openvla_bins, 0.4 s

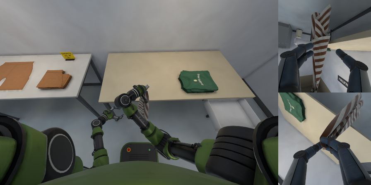R 39 -14 700, 34 -6 94, -70 65 29, 0, tips 0 -8 143, 12 -2 144, -12 3 146. L -171 182 896, 78 -6 63, -45 -75 48, 59, tips 0 39 146, 12 -37 147, -12 -37 147. Base. Head 0 57. Camera 1714, 0 -54 -84

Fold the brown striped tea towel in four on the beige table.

129 128 128 128 128 128 0 128 128 128 128 128 128 128 128 128 128 128 128 128 128 128 120 128 128 128 128 128 128 128 128 128 128 128 128 128 128
